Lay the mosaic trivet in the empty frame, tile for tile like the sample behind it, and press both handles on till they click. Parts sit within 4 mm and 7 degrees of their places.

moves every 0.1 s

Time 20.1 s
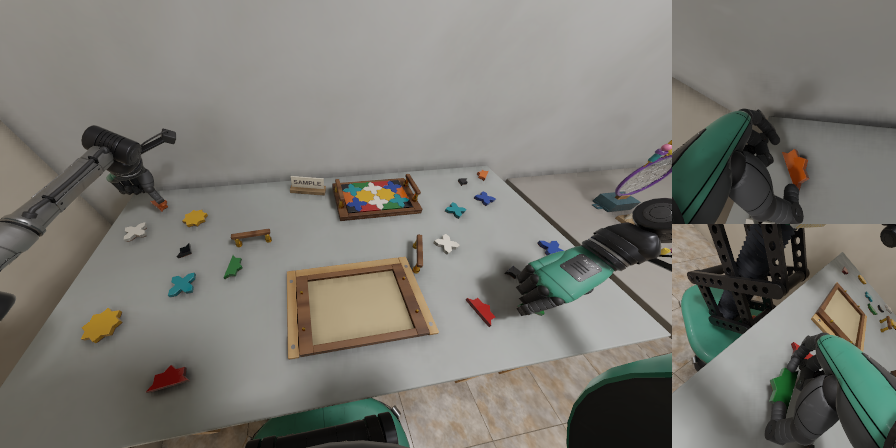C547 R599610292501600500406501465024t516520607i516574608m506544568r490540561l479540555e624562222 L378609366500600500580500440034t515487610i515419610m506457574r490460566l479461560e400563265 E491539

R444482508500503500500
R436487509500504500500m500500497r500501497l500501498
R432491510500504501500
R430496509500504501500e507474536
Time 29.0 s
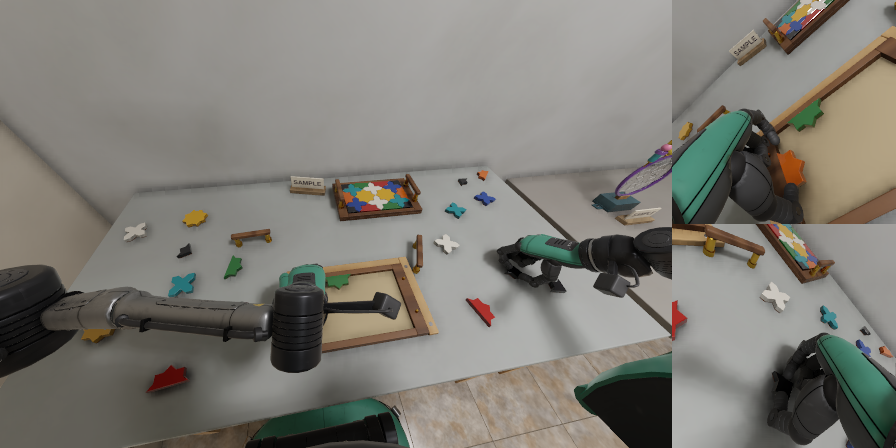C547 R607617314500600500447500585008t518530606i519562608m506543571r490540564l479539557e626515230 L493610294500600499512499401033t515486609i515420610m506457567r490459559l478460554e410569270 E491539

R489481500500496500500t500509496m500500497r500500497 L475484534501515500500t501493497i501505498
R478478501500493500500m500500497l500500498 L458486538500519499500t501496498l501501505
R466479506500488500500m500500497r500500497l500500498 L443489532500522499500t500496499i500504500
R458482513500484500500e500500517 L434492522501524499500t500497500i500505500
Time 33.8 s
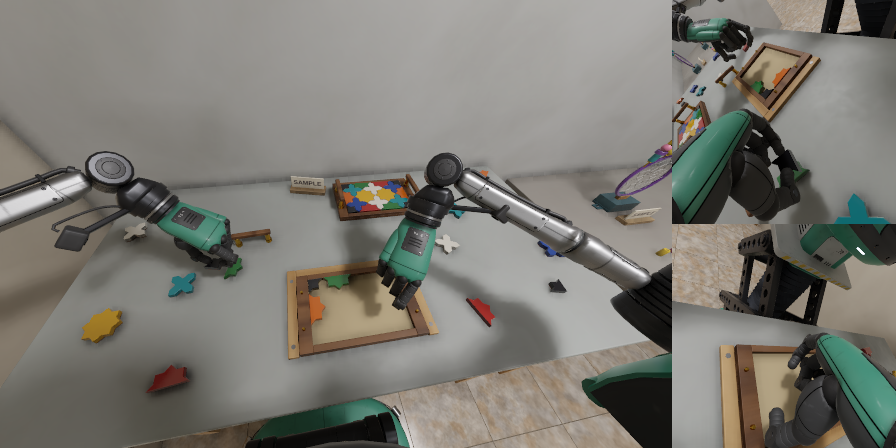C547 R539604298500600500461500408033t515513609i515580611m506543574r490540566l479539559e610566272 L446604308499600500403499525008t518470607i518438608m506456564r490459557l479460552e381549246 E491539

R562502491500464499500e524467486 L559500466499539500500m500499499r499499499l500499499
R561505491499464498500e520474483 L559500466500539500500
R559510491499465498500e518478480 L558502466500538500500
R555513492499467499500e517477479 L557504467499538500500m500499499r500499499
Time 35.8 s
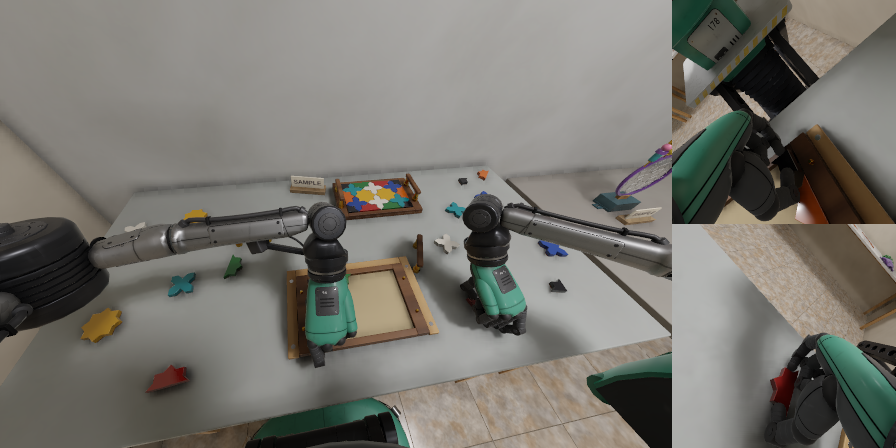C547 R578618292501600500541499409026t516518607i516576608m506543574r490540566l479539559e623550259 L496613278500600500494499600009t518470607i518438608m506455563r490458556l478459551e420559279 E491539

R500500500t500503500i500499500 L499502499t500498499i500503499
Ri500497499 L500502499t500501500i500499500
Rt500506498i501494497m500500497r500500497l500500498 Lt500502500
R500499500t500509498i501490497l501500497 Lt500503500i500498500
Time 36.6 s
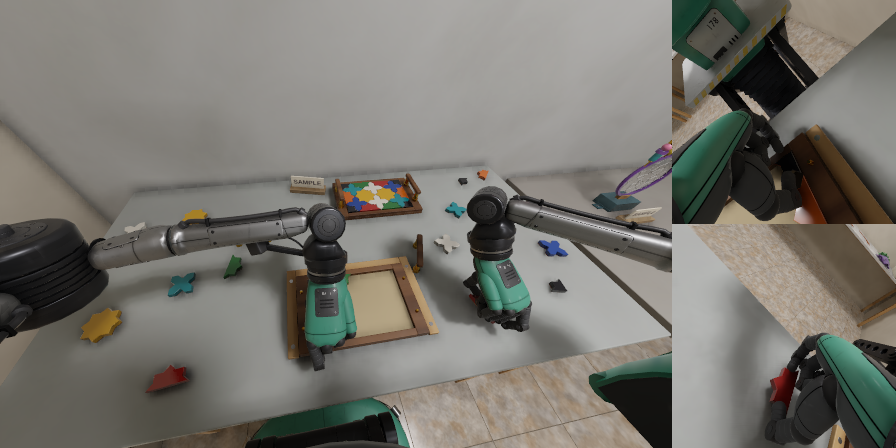C547 R577612292501600500537500407024t516520607i516574607m506543569r491540561l479540555e623549260 L496613278500600501494499600015t518474607i517433608m506456566r490458558l478460553e420559279 E491539

R471477508500526500500m500500497r500500497l500500498 L490483508500493500500t499506499i499494499m500501507r500501505
R462481511500535500500 L481485516500485500500t498511501i499489500m500500505l500500502
R455488512500540500500m500500497r500501498l500501498 L468488527500475500500t497514507i498486506r500500504
R453493512500543501500 L456490537500466500500r500500502
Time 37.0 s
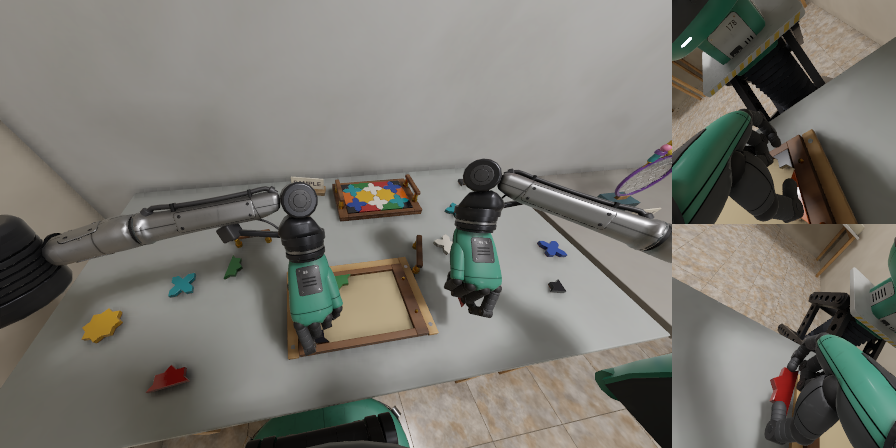C547 R562605297501600500490500401024t516520607i516574608m506543566r491540558l479540553e619553266 L488607285499600501472499596030t516484609i516422610m506457573r490459563l478460557e410556276 E491539

R452497512500544501500 L449491543500461500500r500500502l501500502e455490470
R452499512500543501500m500501498r499501499l500501499 L447493545500459500500r500500502e460490469
R452501513501543501500 L447496545500459500500e467492469
R453503513501543501500 L447499545500459500500l500500501e473494471
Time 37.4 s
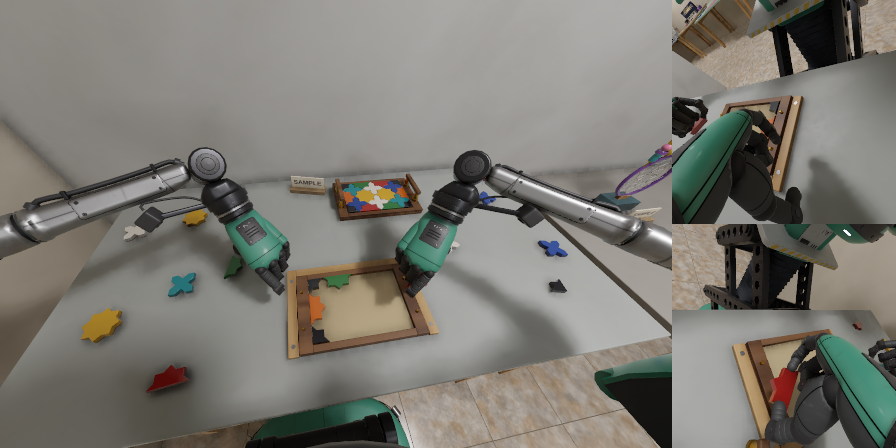C547 R541604302502600499431501427024t516520607i516574608m506544563r490541557l478541552e616557269 L465604304499600500422500563038t515490613i515417614m506457574r490460566l479460559e393552262 E491539

R454507513501542501500m500501499r500501499l500501499 L447499545501458500500l500501501e479494475
R457512511501539501500 L447500545501458500500e484496479
R466514509501530502500 L447500546501459500500e488495483
R478515506501521502500 L447501545500459500500e492496488
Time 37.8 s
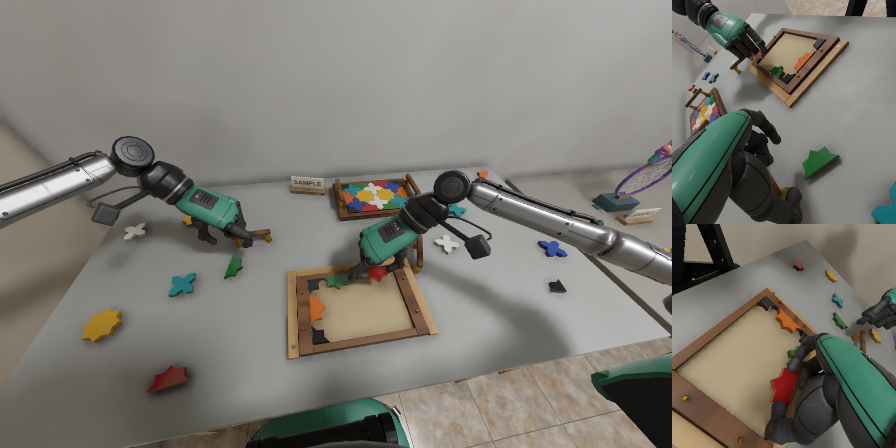C547 R523608307501600499403501474025t516520607i516574608m506545563r490542556l478542551e614560270 L442604324500600500400500504038t515489613i515417614m506457574r490460566l478461560e385550253 E491539

R489510503501511501500 L447503546500458500500e495497492
L448506546501458501500
L450510544501460501500
R500500500 L454512540501464501500
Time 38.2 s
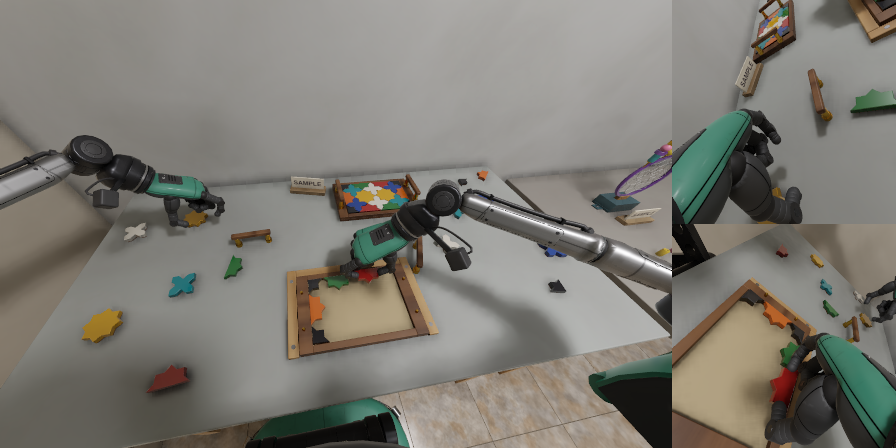C547 R520611308500600499401500484025t516520607i516574608m506545562r490542556l478542551e614561270 L419607344500600499417499445038t515489613i515417614m506457574r490460566l478461560e384549252 E491539

L465515531501472501500
L477516522501480501500
L490511511501490501500
hold
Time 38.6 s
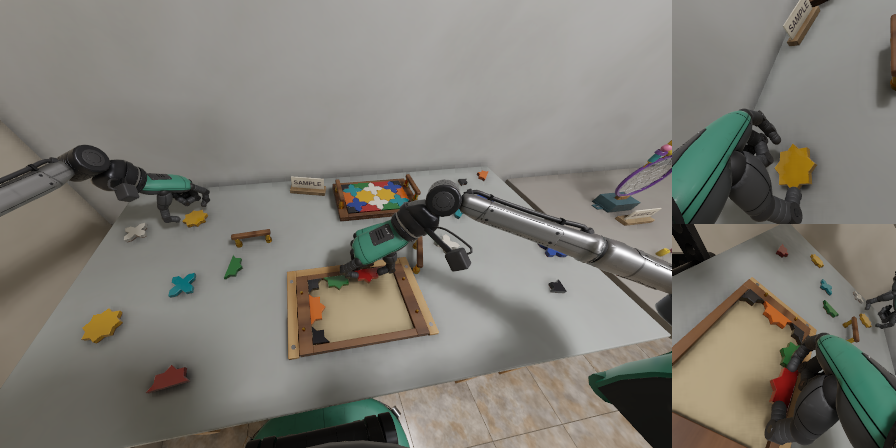C547 R520611308500600499401500483025t516520607i516574608m506545562r490542556l478542551e614561270 L407612353499600499438499421038t515489613i515417614m506457574r490460566l478461560e386551254 E491539

hold
L502500500
L501501501
R501502500500501500500 L501506501
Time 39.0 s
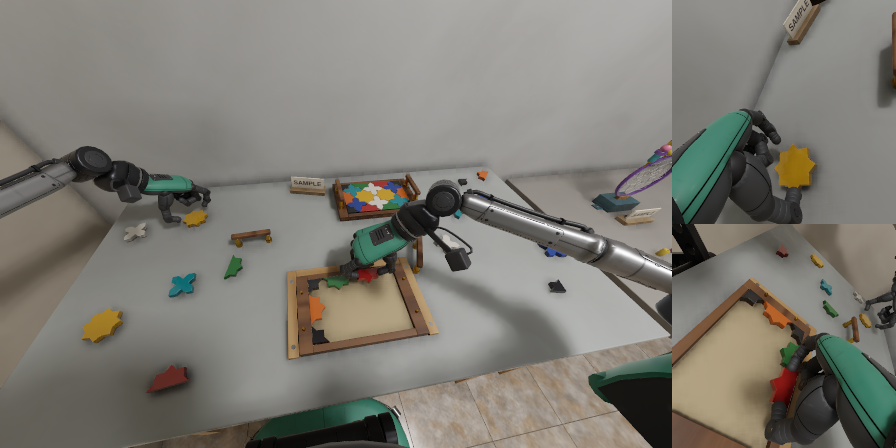C547 R520611308500600500401500483025t516520607i516574608m506545562r490542556l478542551e614561270 L408613354499600500438499422038t515489613i515417614m506457574r490460566l478461560e386551254 E491539

R502504500 L501512500500501500500
R502506500500501500500 L500512500
R501507500 L500510500t501497496i501503496
R500506501 L500506500t501495493i501505493
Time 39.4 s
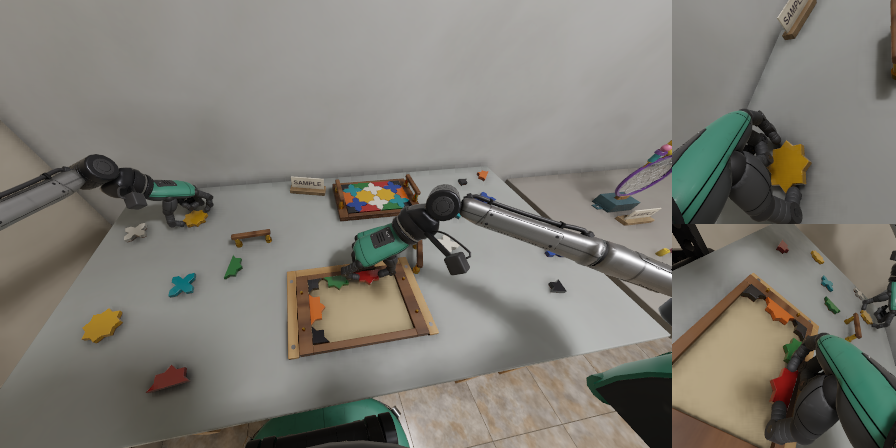C547 R521614308500600499401500485025t516520607i516574608m506545562r490542556l478542551e614562269 L408617354499600500437499422037t515489613i515418613m506457574r490460566l478461560e387553255 E491539

R499504501t500507498i501493498r500501500 Lt501495494i501505494
R500502501t500502499i500497499 L500500500t501496496i501504497
R500501500t500499500i500501500r500499500 Lt501495499i500504500
Rr500499500 Lt500497500i500505500
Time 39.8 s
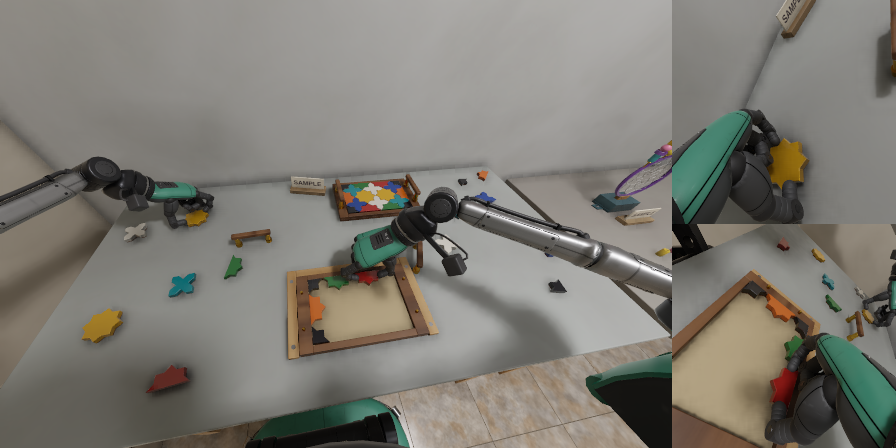C547 R521615308500600500401500485025t516519607i516574608m506545562r490542556l478542551e614562269 L408618354499600500437499422029t516483607i516423608m506457574r490460566l478461560e387554255 E491539

Rt499498501i500502500 Lt500497500i500503499r500500499
Rt499497501i500503500 Lt500493499i501507498m500500497r500500497l501499498
R500499500i499504501m500499505r500498502l500499501 Lt501490497i502510496
R500492500t500498501m500499506r500499506l501498505 L500494500m500500497r500500497l501499497e498494500
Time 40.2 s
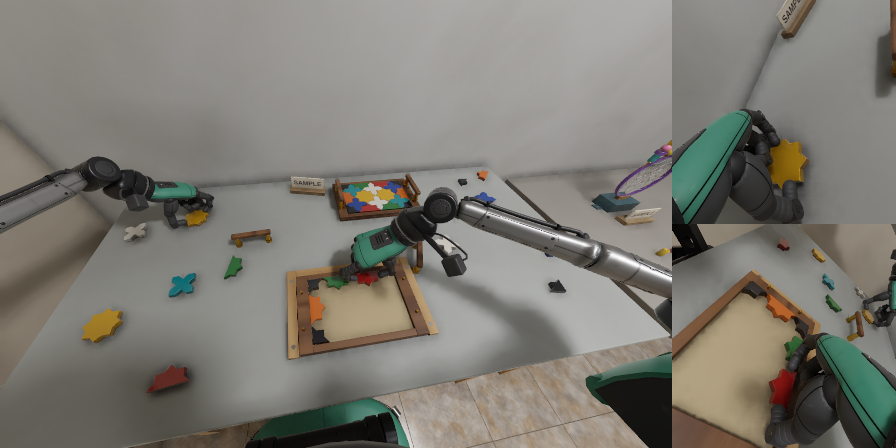C547 R521615308500600500401500485030t516517608i516577608m506545563r490541557l478542551e614562269 L408618354499600500437499422028t516483607i516423608m506456572r490460564l479460558e387554255 E491539

R502484500t500498500m500500506r500499505l500498504 L502487499t501489497i502511496m500500497r500500497
R511483502500504500500t500499500m500500506r500500504l501498506 L510480494500503500500t499490497m500500497r500500497l500500498
R523485504500510500500t500501499i500497499m500499506r500500505l500499505 L521478486500507499500m500500497r500500497l500500498
R539488506500516500500t500501500i500499500 L537479477500512500500
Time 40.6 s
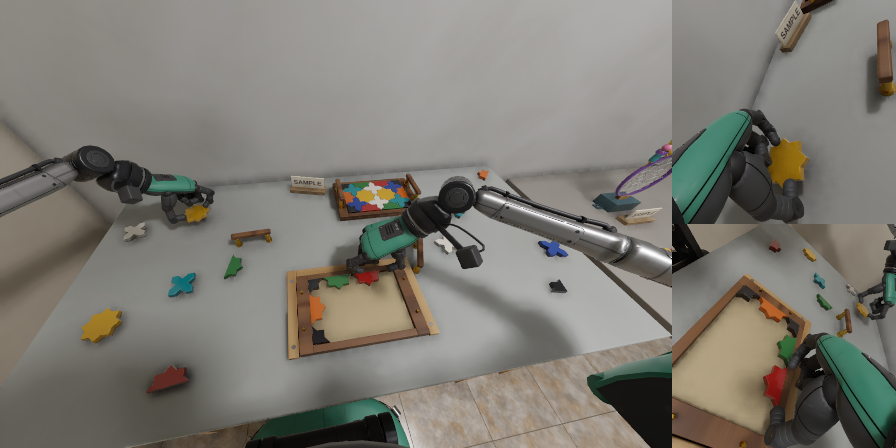C547 R526608309500600500400500492031t516515608i516579609m506544572r490540563l479539558e618557266 L412611351499600500434499425028t517482607i516423608m506456568r490460561l479460555e385550252 E491539

R552490510500521500500t500504500i500496499m500500501r500500502l500500501 L549482470500516500500m500500497r500499497l500499498
R560491511500525500500t501503499m500500501r500500501l500500501 L556486466499519500500
R564493512500526500500t500502500i500498499m500501500l501500500 L559491464499520500500m500500497r500499497l500499498e498496497
R564496512500526500500t500499499i500499500m500500501 L560495464500520499500e500497501
